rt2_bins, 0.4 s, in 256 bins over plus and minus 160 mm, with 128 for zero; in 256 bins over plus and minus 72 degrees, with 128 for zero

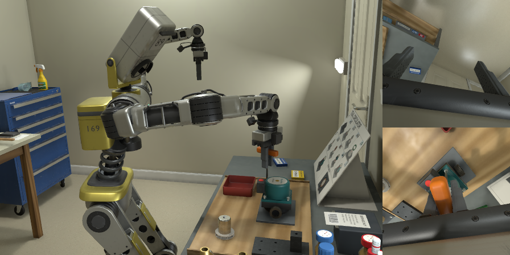R 524 -145 170, 0 0 -100, 72 70 0, 17. L 311 448 404, 0 0 -100, 0 100 0, 110. Base. Camera 288 -1325 615, -1 97 -25, 100 0 -4

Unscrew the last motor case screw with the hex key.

0 128 129 128 128 128 212 255 128 128 128 128 128 128 0 128 128 128
